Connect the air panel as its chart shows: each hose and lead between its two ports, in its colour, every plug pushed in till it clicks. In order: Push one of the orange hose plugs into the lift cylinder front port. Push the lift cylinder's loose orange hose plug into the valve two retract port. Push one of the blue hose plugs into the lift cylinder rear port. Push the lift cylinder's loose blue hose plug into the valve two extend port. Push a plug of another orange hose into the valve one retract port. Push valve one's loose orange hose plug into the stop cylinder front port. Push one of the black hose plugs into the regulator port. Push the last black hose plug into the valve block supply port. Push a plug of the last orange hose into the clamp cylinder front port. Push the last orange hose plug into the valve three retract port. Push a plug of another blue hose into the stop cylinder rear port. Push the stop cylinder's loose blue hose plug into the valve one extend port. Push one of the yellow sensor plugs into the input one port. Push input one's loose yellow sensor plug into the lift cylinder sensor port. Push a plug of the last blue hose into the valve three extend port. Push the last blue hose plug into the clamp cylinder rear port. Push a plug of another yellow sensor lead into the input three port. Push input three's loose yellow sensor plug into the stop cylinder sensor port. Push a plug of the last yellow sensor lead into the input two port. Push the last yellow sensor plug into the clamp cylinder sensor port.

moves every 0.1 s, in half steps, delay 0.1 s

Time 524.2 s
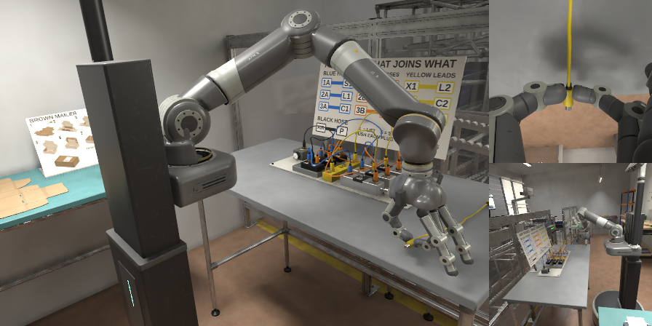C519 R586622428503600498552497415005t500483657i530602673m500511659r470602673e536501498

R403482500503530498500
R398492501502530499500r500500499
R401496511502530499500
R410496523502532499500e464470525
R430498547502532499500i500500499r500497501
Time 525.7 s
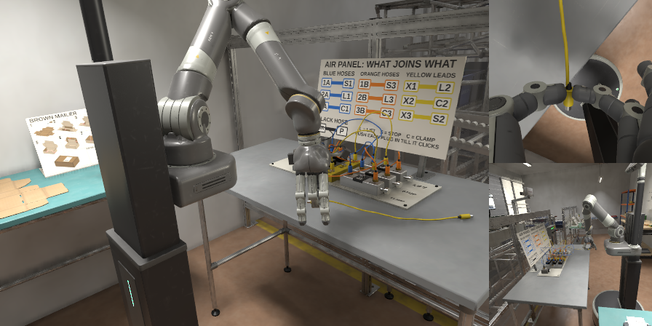C519 R541616478509599494467498406005t500483657i530595676m500511659r470595676e485478533

R457500592500530497500e400504532
R446500588500530497500e392506526
R439500585500530497500
R436500585500530497500
R438500584499530498500
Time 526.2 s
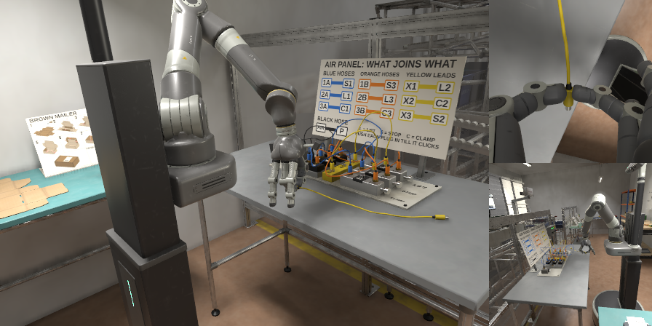C519 R528616504511599490441498419005t500483657i530595676m500511659r470595676e455480542

R438502584499530498500
R438502584499530498500
R438500584499530498500
R438500584497532500500e420530493
R436500585498532501500e431528491
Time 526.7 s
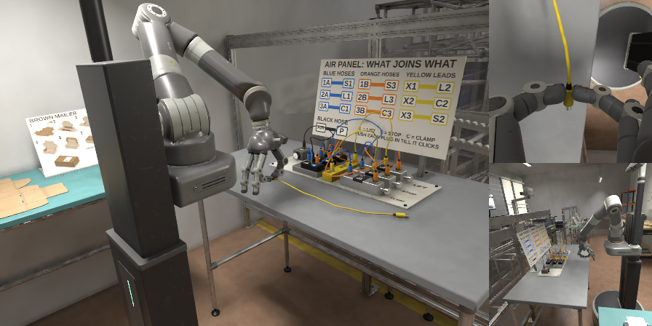C519 R510616527510598485420499440005t500483657i530595676m500511659r470595676e426486542

R437502587498530501500
R439500585497530500500
R441500584497530500500
R438502584498530501500
R439502585498532501500
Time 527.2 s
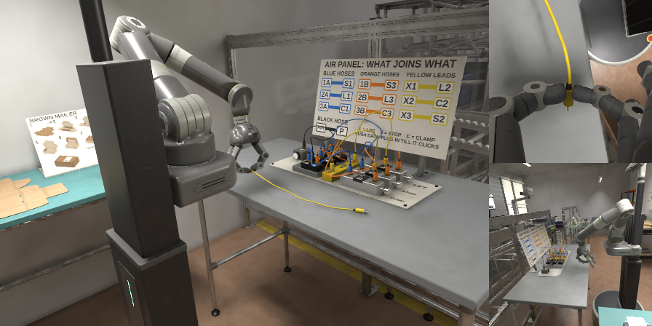C519 R493616550507598479406499466005t500483657i530595676m500511659r470595676e410494539

R439500585498532501500
R439500585498530501500
R439500585498530501500e497520512
R442500583498530501500
R456498575497532502500
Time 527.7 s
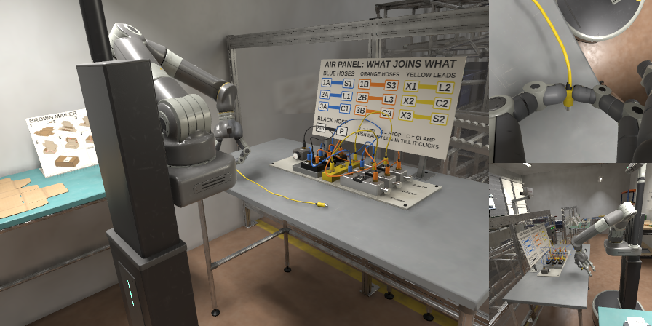C519 R475616574501597476400500496005t500483657i530595676m500511659r470595676e406499540

R480494560497532502500
R524486529498532501500
R564480502500532503500
R591480485498530504500
R602486476497530502500
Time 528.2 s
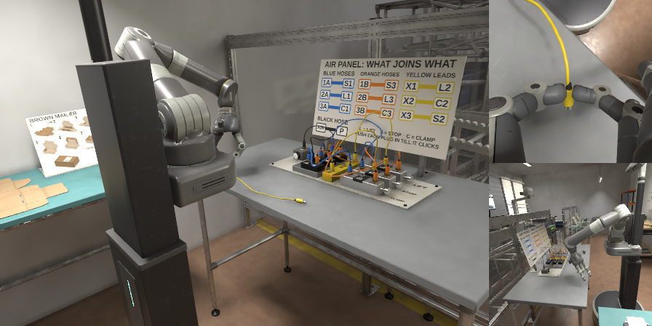C519 R475613585493596474403500526005t500483657i530595676m500511659r470595676e414500547

R604494475497530502500
R602500474498530501500e576516538
R605504474497532500500
R604504475497532500500
R602504474498530501500
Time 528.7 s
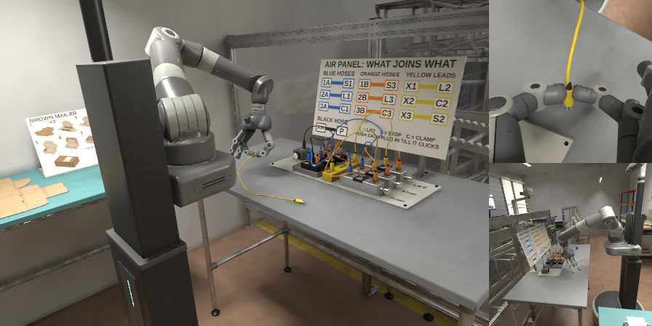C519 R503612579484595474415500553005t500483657i530595676m500511659r470595676e435503556

R604504472497530502500
R601506475497530502500
R595510477498528501500
R577522483500522500500
R556534491500514500500
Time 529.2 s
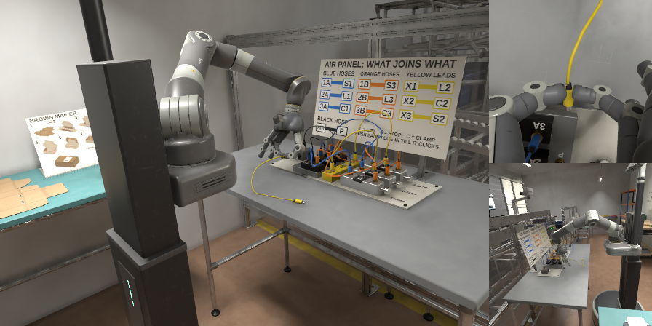C519 R531613572474594478434500575005t500483657i530595676m500511659r470595676e462508561

R533544500500506500500
R518546507t500518489m500471480
R509532506
R506514505
R506502505502500496500e492508503
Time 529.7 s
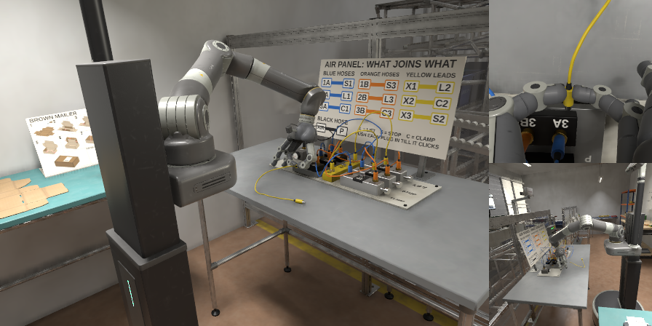C519 R540624571472594479439500579005t500483657i530595676m500511660r470595676e473516563

R506494505505500494500
R506488508509500488500
R510484507510502487500
R513480510511500484500
R517476512514500482500t500519488m500470478
